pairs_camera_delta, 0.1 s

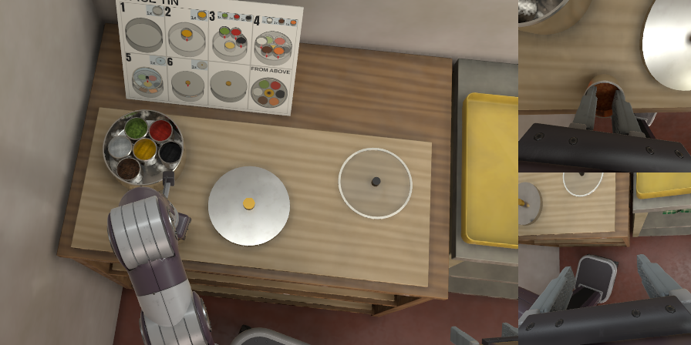R 410 297 1109, -20 -11 97, 98 -2 20, 94. L -194 125 1361, 2 22 98, 96 28 -9, 26. Base. Camera 1423, 1 -29 -96

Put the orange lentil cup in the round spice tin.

R: position x=+0 y=+1 z=+0 | L: position x=-8 y=-27 z=-24 rotation rx=-0.2 ry=-1.0 rz=-2.3 grip=+4 | base forward=+0 left=+0 turn_left=+0.0
